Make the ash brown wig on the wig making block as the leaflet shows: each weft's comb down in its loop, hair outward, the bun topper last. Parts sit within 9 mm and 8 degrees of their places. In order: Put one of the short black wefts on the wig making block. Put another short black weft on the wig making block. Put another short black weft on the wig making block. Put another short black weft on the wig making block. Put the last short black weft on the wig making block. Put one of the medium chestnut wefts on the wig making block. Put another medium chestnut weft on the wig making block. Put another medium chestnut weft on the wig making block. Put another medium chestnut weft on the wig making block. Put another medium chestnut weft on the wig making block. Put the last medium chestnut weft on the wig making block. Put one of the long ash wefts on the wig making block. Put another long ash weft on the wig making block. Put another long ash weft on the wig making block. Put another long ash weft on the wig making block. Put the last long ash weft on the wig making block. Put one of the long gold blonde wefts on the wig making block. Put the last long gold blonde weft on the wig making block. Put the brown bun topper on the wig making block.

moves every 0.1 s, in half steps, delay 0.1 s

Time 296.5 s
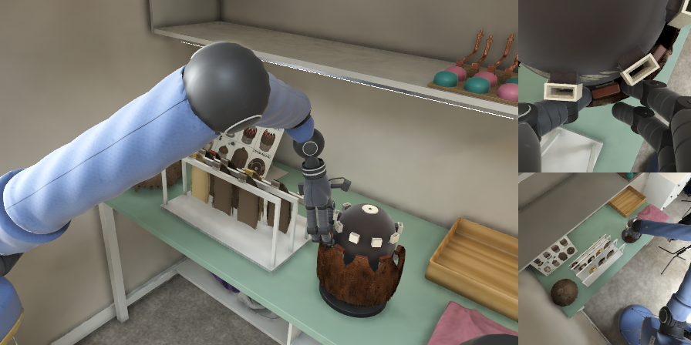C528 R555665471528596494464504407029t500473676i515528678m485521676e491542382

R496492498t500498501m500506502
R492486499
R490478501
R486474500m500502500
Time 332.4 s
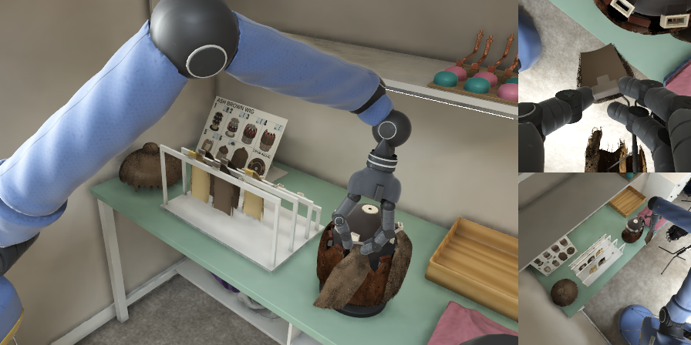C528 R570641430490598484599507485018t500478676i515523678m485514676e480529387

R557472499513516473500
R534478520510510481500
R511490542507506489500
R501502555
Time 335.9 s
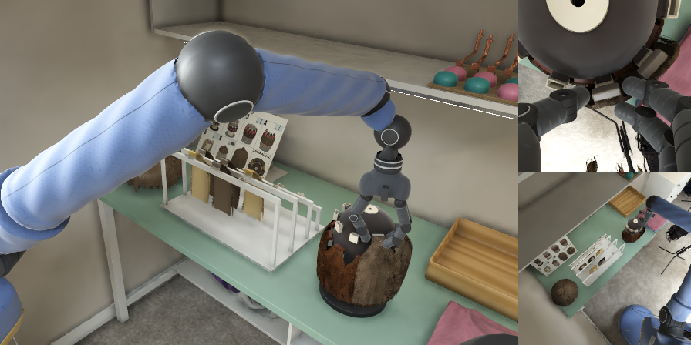C528 R580648447505600494596494474034t500471677i515529678m485527678e488539384

hold
R499486496m500498500
R497476496
R495468491m500499500
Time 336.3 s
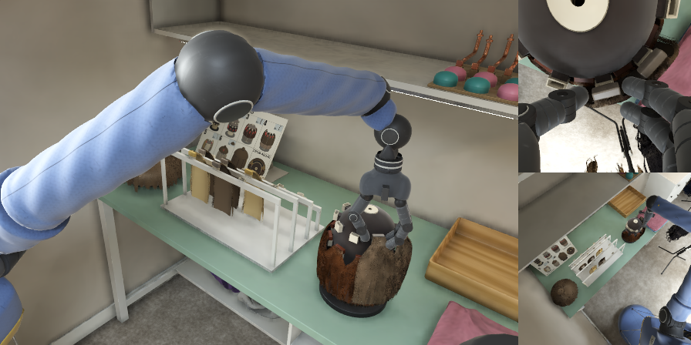C528 R581647446505600494596493474035t500471677i515528678m485529678e488538384

R496464487
R498462486
R498466486
R497478492
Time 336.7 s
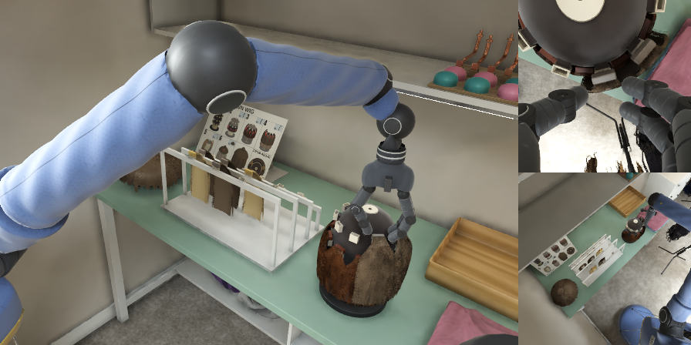C528 R580640444505600494596493474035t500471677i515528678m485528678e485535383

hold
hold
hold
R487492504500492502500t500496500i500504500m500504500
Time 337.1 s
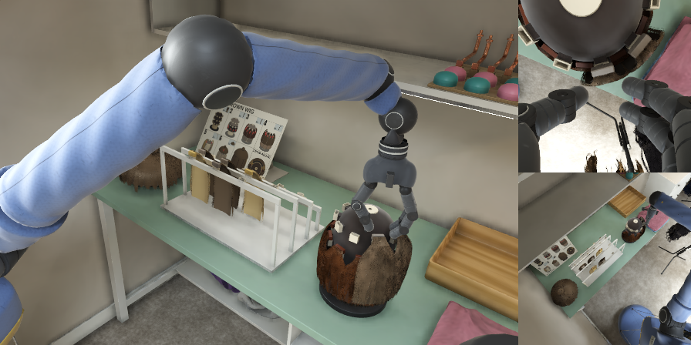C528 R580638444505600494596494474035t500471677i515528678m485528678e485534383

R476488513500482502500t500495500e496492516
R465484524502472502500t500496500i500504500m500504500e490486513
R456484533503466504500e489486509
R442484545503458504500e492490499
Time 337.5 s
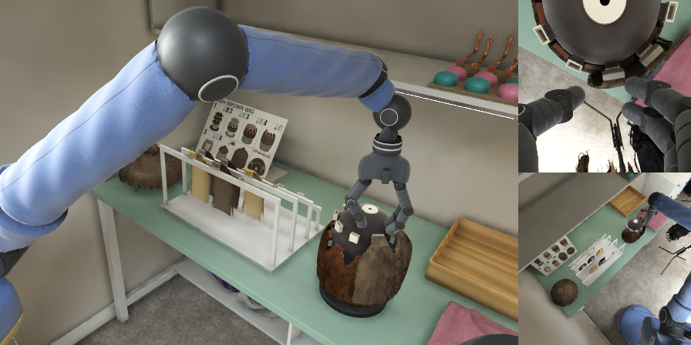C528 R575636448504600495599495490043t500466677i515532678m485532678e481530384

R431486556504450502500e504506484
R419488569506444503500
R412492576508440503500
R405494581506438501500
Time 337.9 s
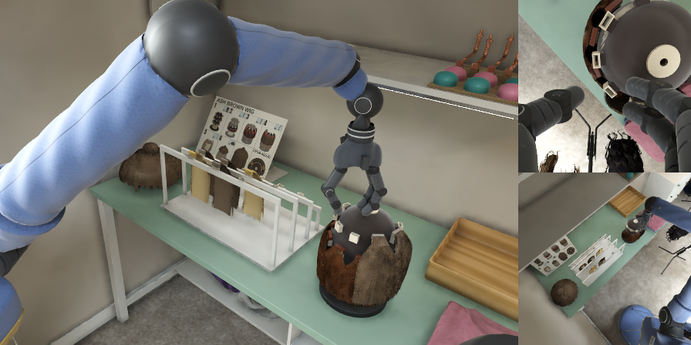C528 R559634462504600499596497528044t500466677i515532678m485532678e479528381

R403496583506438499500e511512495
R401496585506438499500e516518498
R405496581504438499500
R401494583504436497500e517514510
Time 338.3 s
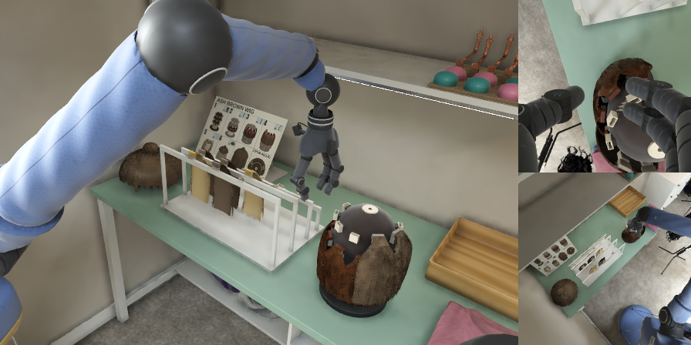C528 R539634480505600504572493569044t500466677i515532678m485532678e478528381

R399494582505438495500e523522509
R399494580507438493500e512508518
R401494581505438493500e505500527
R397492582505436493500e523518529
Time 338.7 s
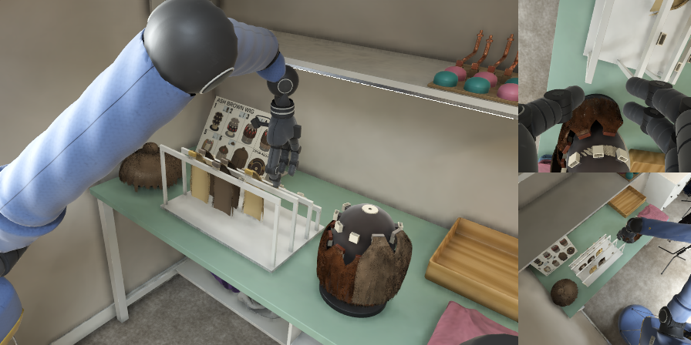C528 R518633498508599510532488594044t500466677i515532678m485532678e479528385

R397496580505438491500e522518533
R404496577505440489500e504498537
R402494573505442489500e497492542
R409494565505448489500e518514536
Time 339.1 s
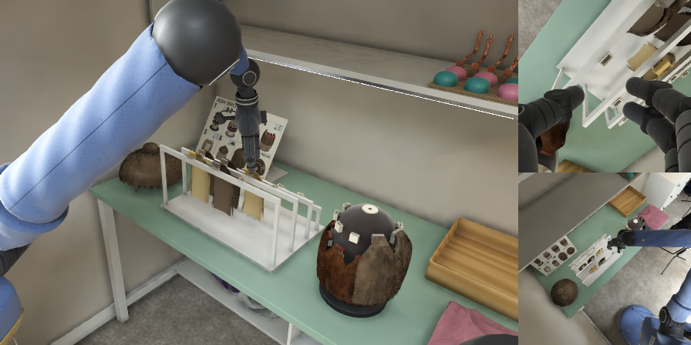C528 R497633516511598516485486598044t500466677i515532678m485532678e479527394

R422496557505454489500e520518535
R438500549505462491500
R447500538503470492500
R458498527503476494500
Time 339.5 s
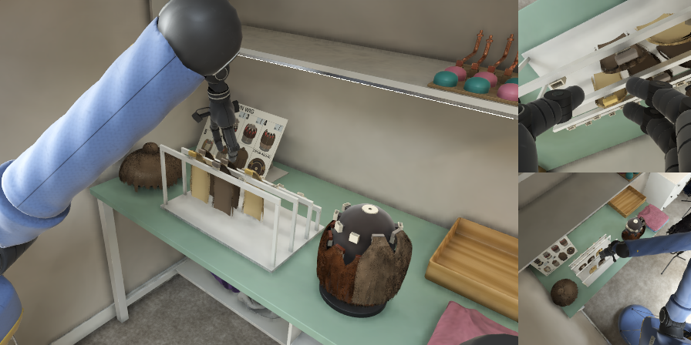C528 R481633528513597522454486588044t500466677i515532678m485532678e479527402

R470498518502482496500
R483500510
R494500501502498500500
hold
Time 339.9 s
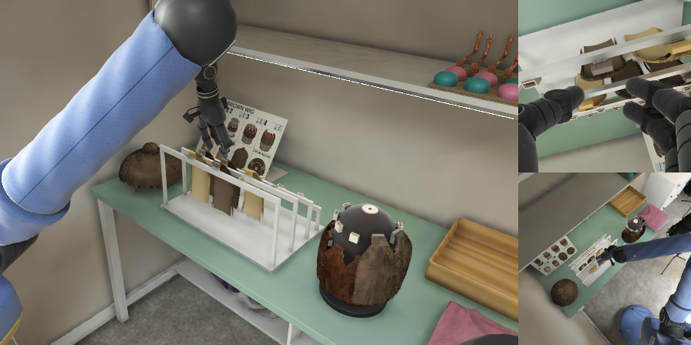C528 R476633532513596524444487582044t500466677i515532678m485532678e479526404

R498496498
R498498500t500503500i500497500m500497500
R496512500t500503499i500497499
R496526498t500503500i500497500m500497500
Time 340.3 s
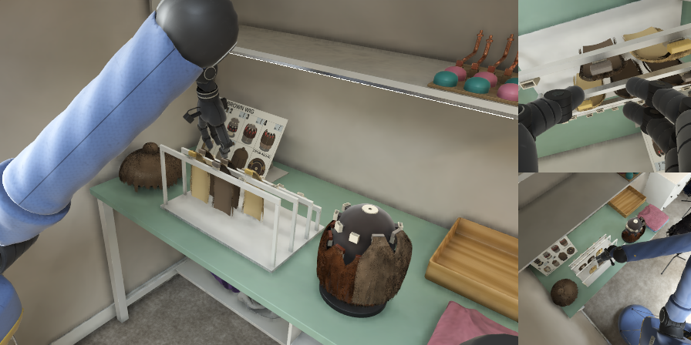C528 R476634532513596525444487582042t500467677i515531678m485531678e479527404

R498534498t500503500i500498500
R498534498t500499500i500501500
R498530498t500500501i500499500
R496524498t500499500
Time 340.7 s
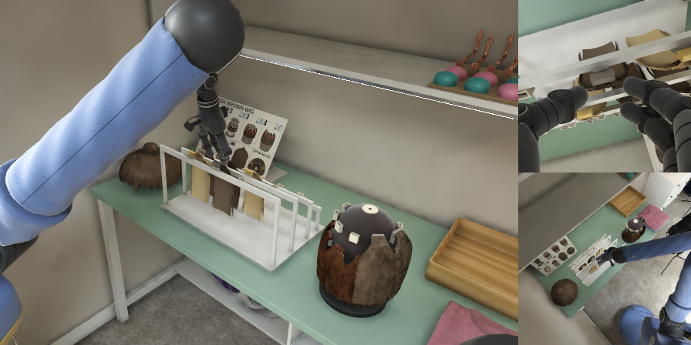C528 R476642532513596524445487582038t500469676i515530678m485529678e482530406

R496518498i500499500
R496510498
R498502500
hold
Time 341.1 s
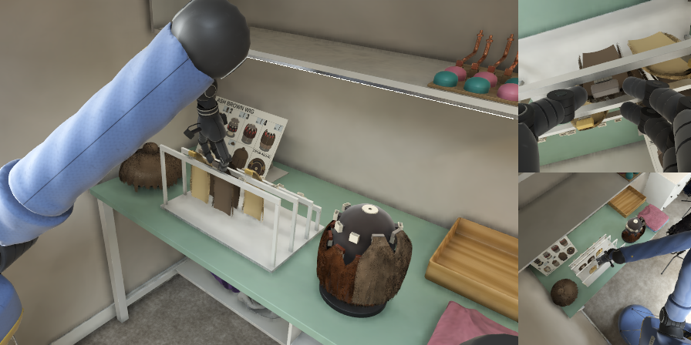C528 R476645532513596524444487582037t500470676i515529678m485529678e484531407

R498498498
Rt500503500i500496500m500496500
Rt500509500i500495500m500495500
Rt500504500m500495500
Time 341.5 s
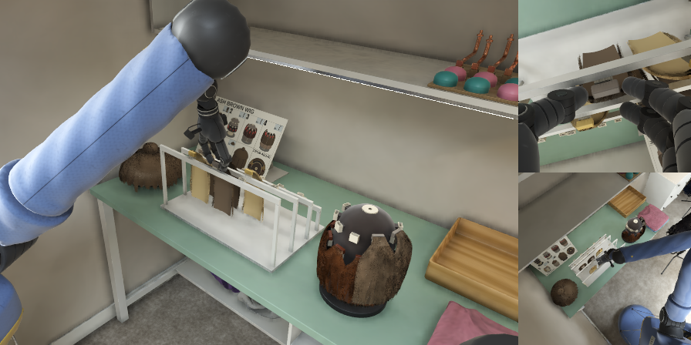C528 R476646532513596524444487582032t500473676i515526678m485527678e484531407

Rt500504500i500495500m500495500
Rt500503500i500495500m500495500
Rt500501500i500499500m500499500
Rt500502499i500498499m500499499
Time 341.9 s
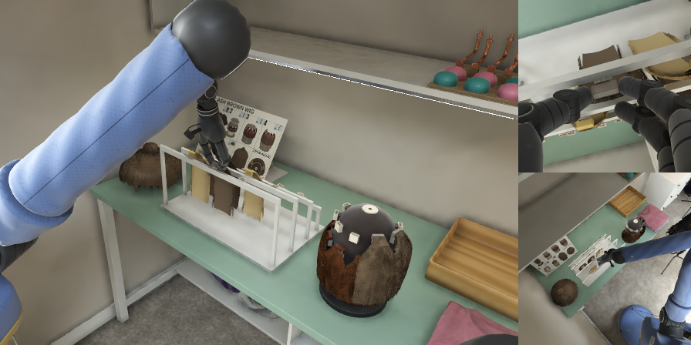C528 R476646532513596525445486582024t500476677i515524678m485522678e484531407

Rt500505498i500496498m500498498
Rt500507498i500494498m500496499
Rm500497499
Ri500494498m500497499
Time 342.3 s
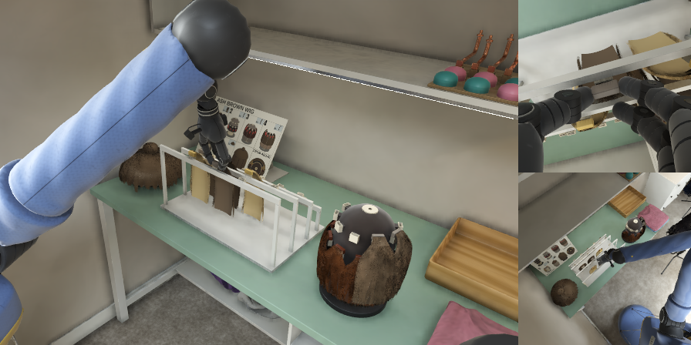C528 R476646532513596525445487582021t500478676i515524678m485519677e484531407

Rt500506498i500493498
Rm500498500
hold
R496486498
R496474498
R496458500
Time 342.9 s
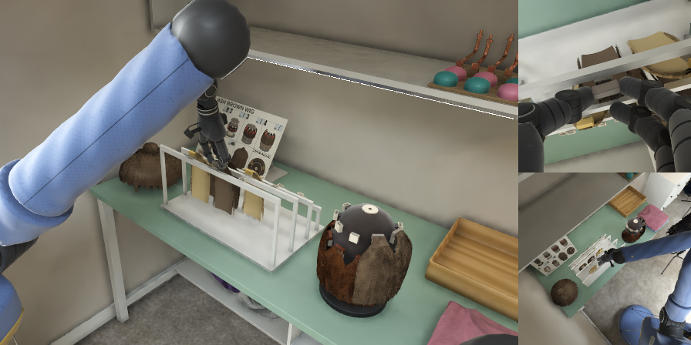C528 R476643532513596525445486582020t500478676i515524678m485517676e483530406

R500444498500498498500
R514432488498494498500
R529422477497486496500e502504466
R546412467495478493500e505506458
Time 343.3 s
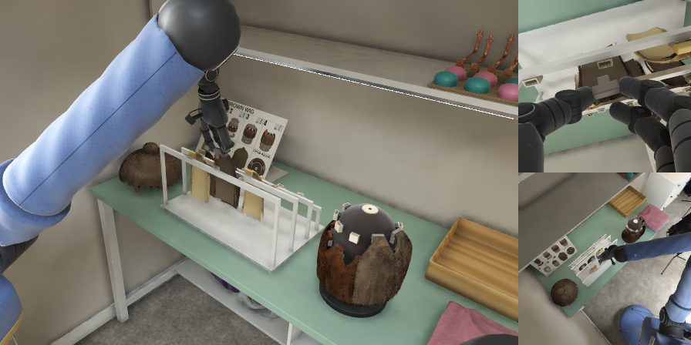C528 R479629530514596525440488579020t500478676i515524678m485517676e481528400

R559406461495472491500
R566408454494464487500
R569418450494458485500
R568436452494454485500
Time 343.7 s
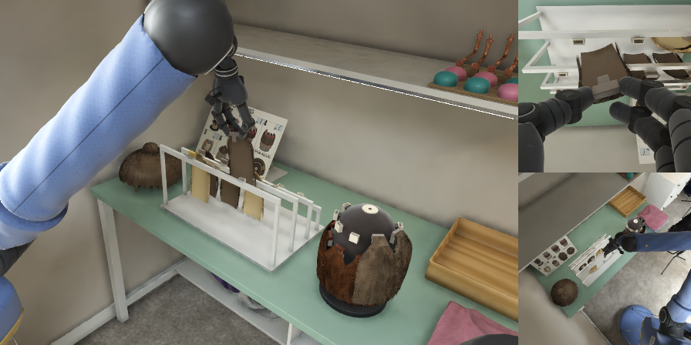C528 R494611521514596525421496561020t500478676i515524678m485517676e476525388

R568456456494454485500e501508462
R563472459494454485500e518524468
R559484459492454485500e514520471
R555488460492454485500e499506476
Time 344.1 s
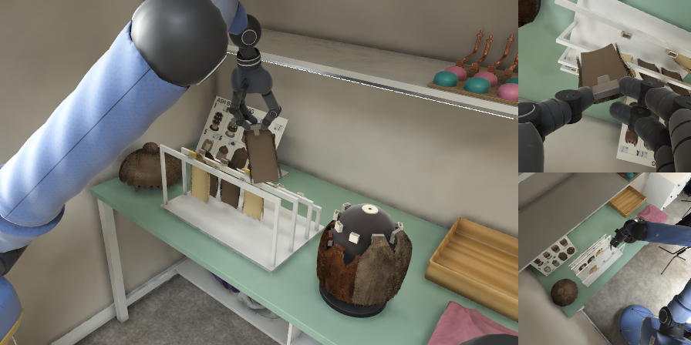C528 R508604512515595526405507529020t500478676i515524678m485517676e477527379

R549492460492456487500e493498477
R546496457492456487500
R546502455490454487500
R544508453489452489500
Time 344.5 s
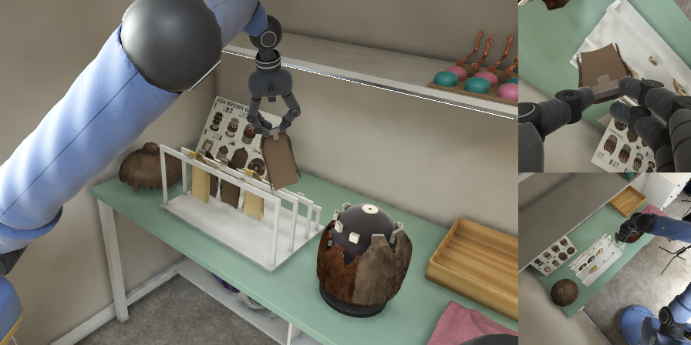C528 R519604503515596525402517494020t500478676i515524678m485517676e475526374

R540510453489452491500
R533516448489452491500e502508480
R527522445489452493500e519528476
R521530442489450495500e521530476
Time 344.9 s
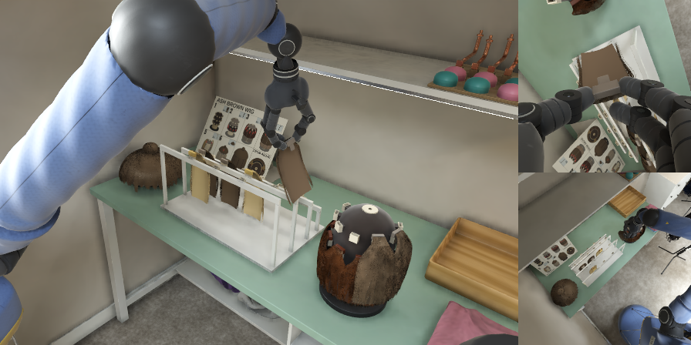C528 R527608492512597523412521458020t500478676i515524678m485517676e475528368

R519536442488450497500e506514481
R512538439488448499500i500492498
R506542434488448501500
R504548432490448503500
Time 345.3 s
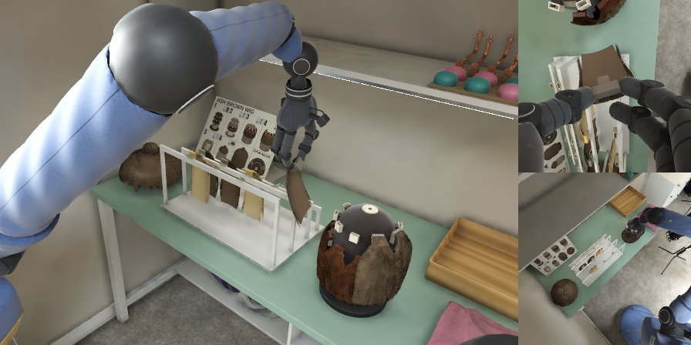C528 R531618479505598518435517426020t500478676i515524678m485517676e474530363

R505552430491446505500
R509552431491448505500
R512550433491448505500e519522494
R516544435491450505500e522524499
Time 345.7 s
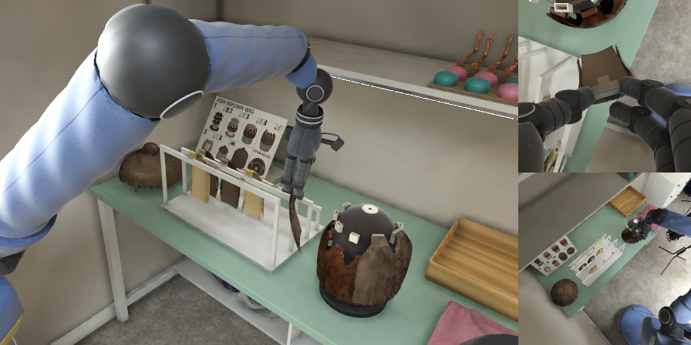C528 R532630464495599512469510405020t500478676i515524678m485517676e474531360

R524542436492450503500
R530534439492450501500
R533526444494450501500
R541516447492450499500
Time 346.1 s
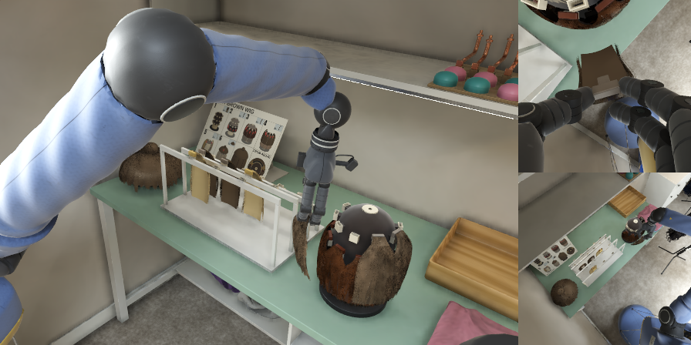C528 R539638450490599504507504400020t500478676i515524678m485517676e474529363

R544506451493452495500e504490535
R546496455493454493500e511502522
R545490459493454493500
R542482469493456491500
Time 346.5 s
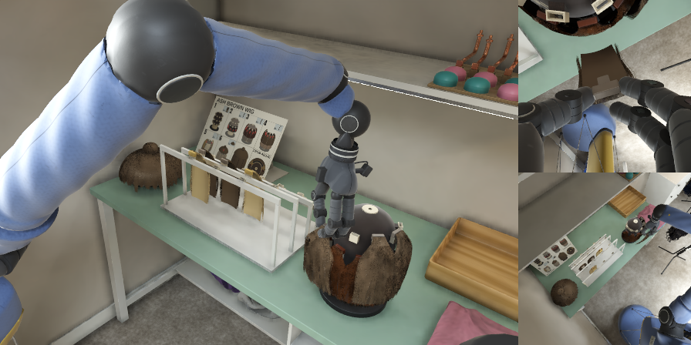C528 R550639441494600496541499409020t500478676i515524678m485516676e473526369

R537478480493464491500
R534482498495474491500
R532492518499484494500
R534502536
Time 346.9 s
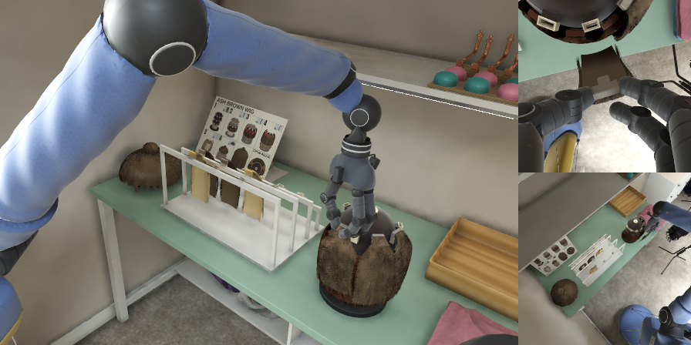C528 R558636440500600492559494420020t500478676i515524678m485516676e472522377

R531506542
R526506537
R517500528
R506498513
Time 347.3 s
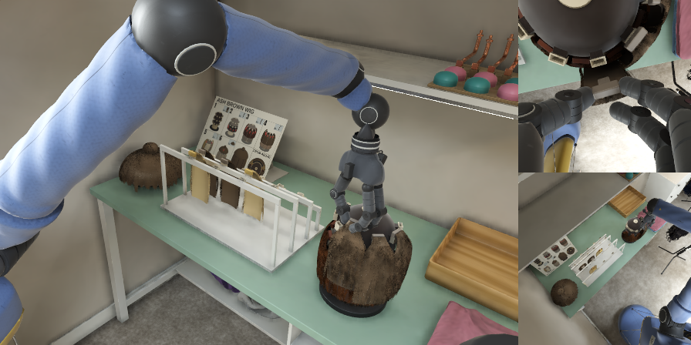C528 R565638449500600492560493420020t500478676i515524678m485516676e476524387

R500496502500500500500
R496496498
R496496498500500498500
hold
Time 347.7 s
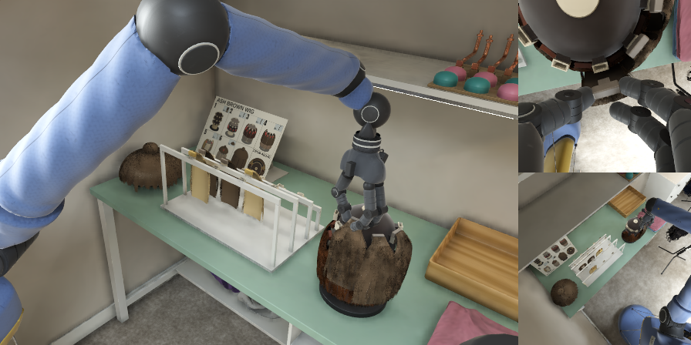C528 R565638449500600491560493420020t500478676i515524678m485516676e476525387

hold
R500506504
R503514508
R505516509
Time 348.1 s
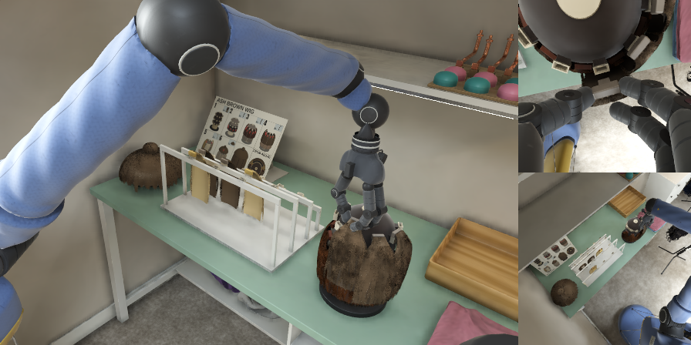C528 R565640450500600492560493420020t500478676i515524678m485516676e477526388

R503512506
R498510504
R496512500
R498512498t500505499i500491497
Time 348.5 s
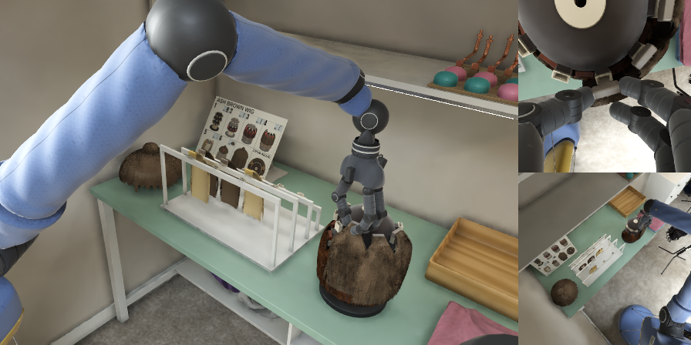C528 R566643451501600491560493420020t500478676i515524678m485516676e479527388

R498512500
R498510500
R498510500
R498510500
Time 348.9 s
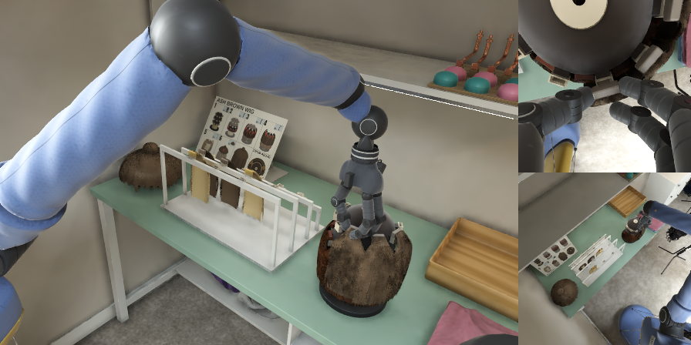C528 R566646451500600492559493420020t500478676i515524678m485516676e480529388

R498508498
R498504498
hold
hold
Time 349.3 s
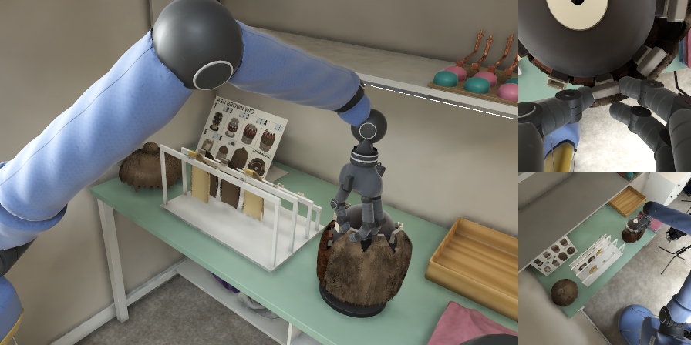C528 R566648451501600492559493420020t500478676i515523678m485516676e481529388

R496498498500500502500t500503499i500495499
Rt500499500i500499500
Rt500498500i500501500m500502500
Rt500497500i500503500m500503500
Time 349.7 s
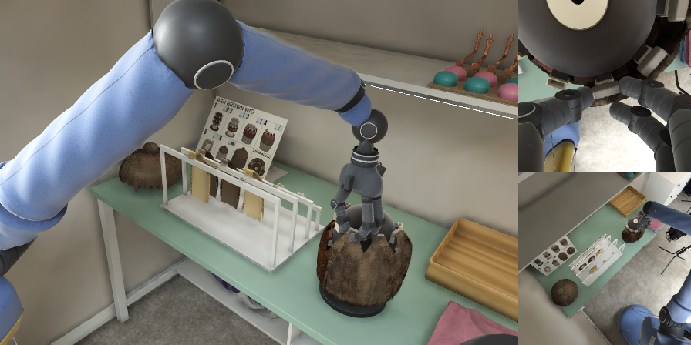C528 R566648451500600491560493420021t500477676i515525678m485517676e481529388

Rt500496500i500504500m500505500
R498498500t500495500i500505500m500507501
Ri500503500m500507501
Ri500500499m500506501
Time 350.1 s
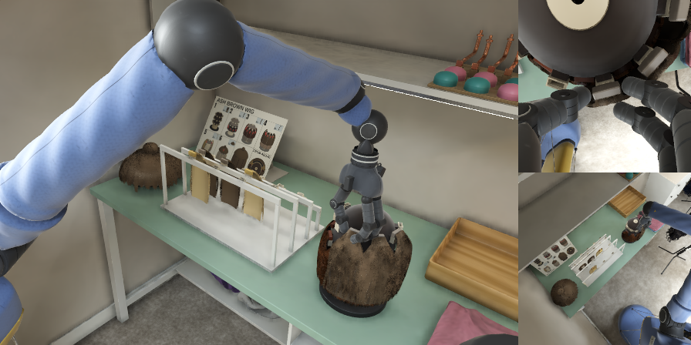C528 R566648452500600491560493420032t500472676i515529678m485523677e481530388

R496490498t500499500i500499500m500504501e510510499
R495482495m500503501e506506501
R495472495
R491464493
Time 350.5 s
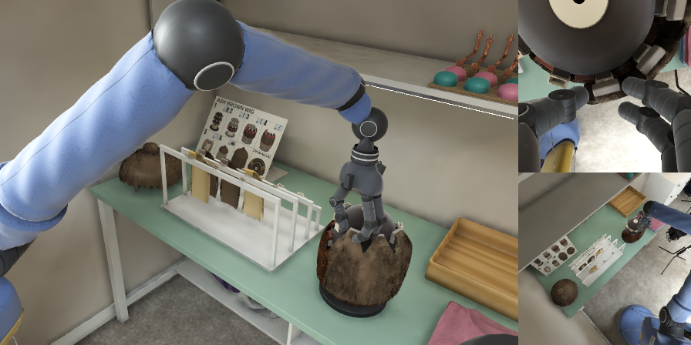C528 R566645451500600492560493420034t500471676i515528678m485527678e480529388

R489460491
R489462489
R491472489
hold
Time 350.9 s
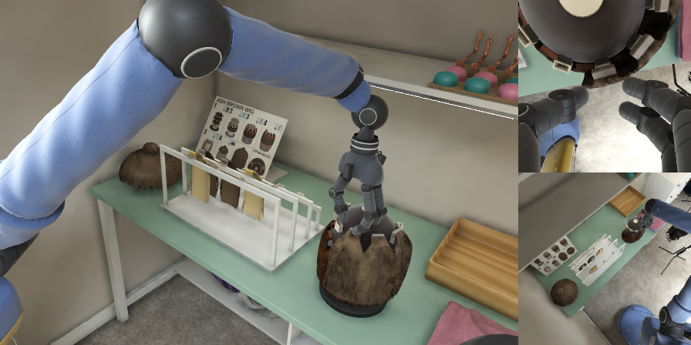C528 R564638449500600492560493420035t500471676i515528678m485528678e476525387

hold
R498498500
hold
R491494505502504498500t500495500i500504500m500505500
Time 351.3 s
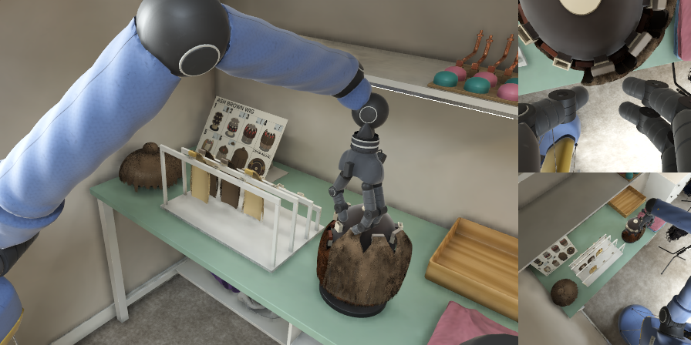C528 R564638449500600491560493420035t500471676i515528678m485528678e476525387

R484494516502514498500
R474494527502524498500
R467496538502532498500
R460496549504538497500
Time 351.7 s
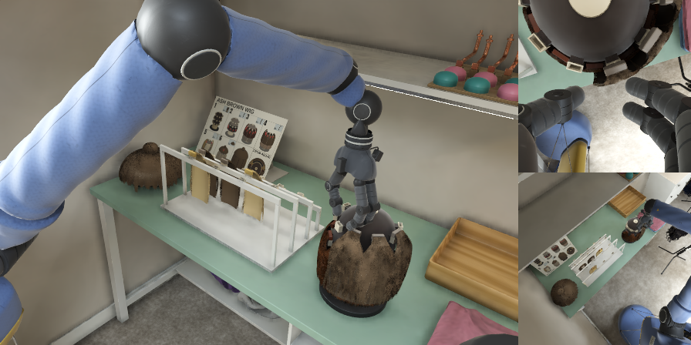C528 R559638455500600493545494411043t500466676i515532678m485532678e477526385

R454498561504546497500
R450498564504552497500
R447498568504554497500
R448498566506554497500
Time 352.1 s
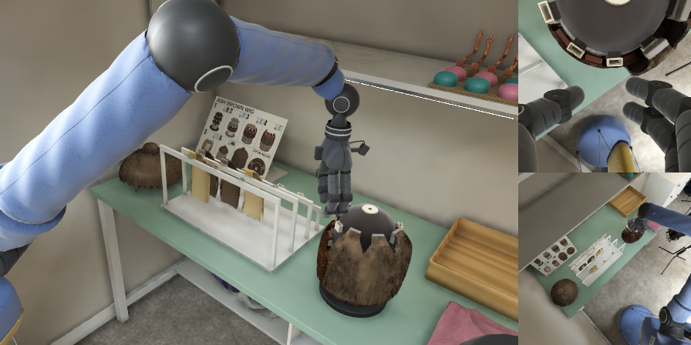C528 R549638469501600496509496401044t500466676i515532678m485532678e481530384

R450498562506550499500
R454498559506548499500e509506525
R454500559504548499500e504500531
R452498559504548499500e515514524
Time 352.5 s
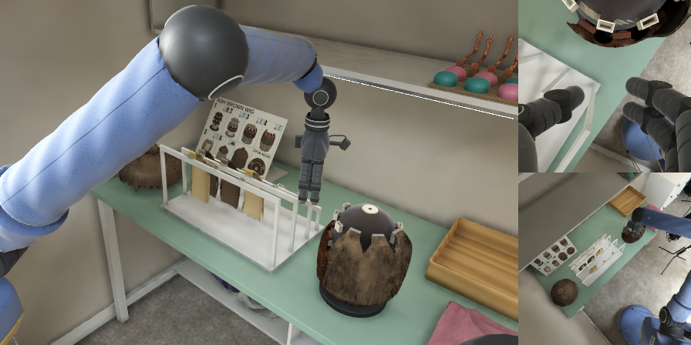C528 R539638483502600499472499404044t500466676i515532678m485532678e483531388

R454498559506548499500e524526517
R457500555508548499500e524524517
R457498555506546499500e507504525
R453498557506546501500e500496532
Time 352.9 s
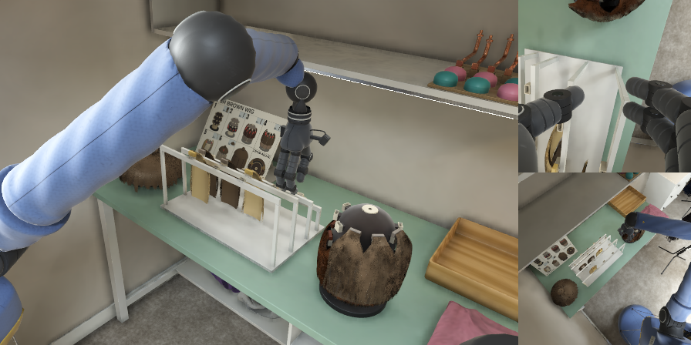C528 R530639496503600502440503420044t500466676i515532678m485532678e485533392

R453498557508548501500e507508529
R455498555508548499500e517520524
R457498553508546499500
R455498555508548501500
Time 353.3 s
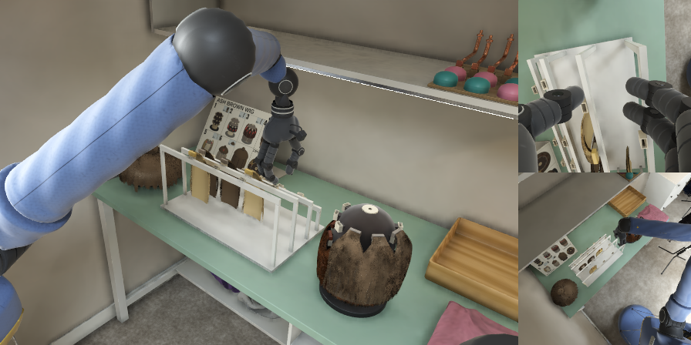C528 R521639509505600505416507447044t500466676i515532678m485532678e487535398

R455498557508548501500
R453498555510548501500
R453500555510548503500
R455500553510548503500
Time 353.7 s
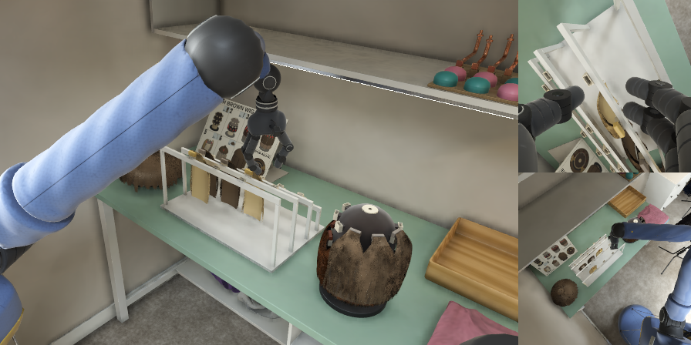C528 R511639521506599509402508481044t500466676i515532678m485532678e489538405

R455500553510548503500
R453498553512548503500
R451498552512548503500
R453500553512546503500
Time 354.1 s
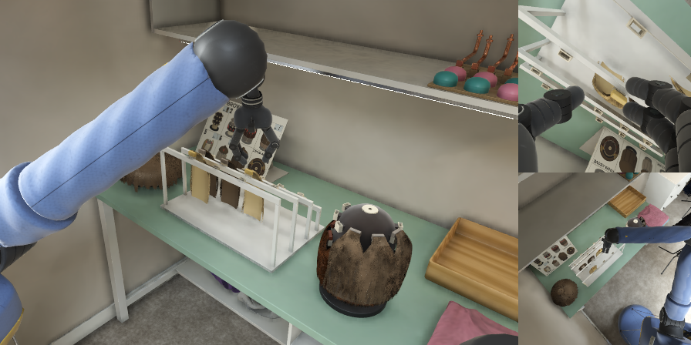C528 R502640534508599513402506518044t500466676i515532678m485532678e490540413

R453500553511546505500
R453500551513548506500
R451502552513550506500
R451502550513548506500
